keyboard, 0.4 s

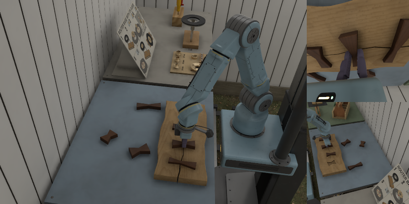R 147 914 843, 0 100 0, -5 0 -100, 16. Camera 970, 2 64 77, 100 -3 0

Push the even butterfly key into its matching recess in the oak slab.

> a1 f10 x15
